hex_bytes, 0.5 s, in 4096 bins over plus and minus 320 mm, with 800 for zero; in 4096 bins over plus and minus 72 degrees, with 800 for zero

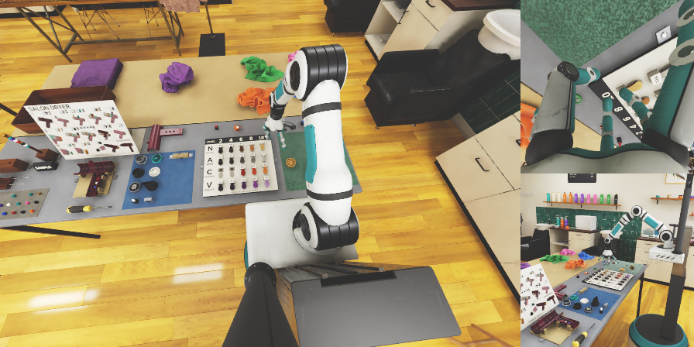R 77 808 624, -2 100 -1, -99 -2 -17, 43, tips 0 -31 146, 111 -36 130, 17 23 146, -17 23 147, -111 -36 130. Base. Camera 1688, 0 90 43, 100 0 0

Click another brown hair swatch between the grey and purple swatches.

8144637F48077F780CBAF800800800800800800800800800800800800800800800800800800
